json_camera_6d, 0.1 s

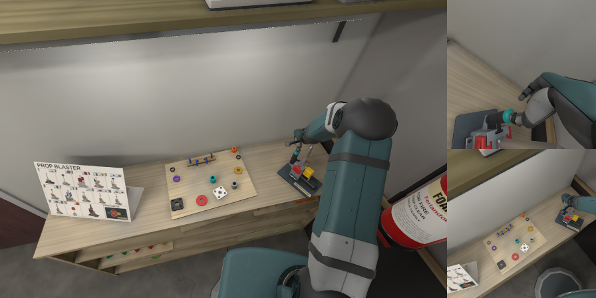R 362 -13 958, 15 63 76, 8 -78 63, 19, tips 15 23 124, 15 71 125, 6 44 74. Base. Head 11 51. Camera 927, 0 -63 -78
{"arm": {"position": [0.362, -0.013, 0.958], "rotation": [-0.985, 0.031, 0.171, 0.085, -0.776, 0.625], "gripper": 0.019, "thumb": [0.015, 0.023, 0.124], "index": [0.015, 0.071, 0.125], "middle": [0.006, 0.044, 0.074]}, "base": [0.000, 0.000, 0.000], "head": [0.189, 0.895]}

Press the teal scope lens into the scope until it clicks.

{"arm": {"position": [0.363, -0.014, 0.965], "rotation": [-0.985, 0.035, 0.168, 0.079, -0.777, 0.625], "gripper": 0.019, "thumb": [0.015, 0.023, 0.124], "index": [0.015, 0.071, 0.125], "middle": [0.006, 0.044, 0.075]}, "base": [0.000, 0.000, 0.000], "head": [0.189, 0.895]}
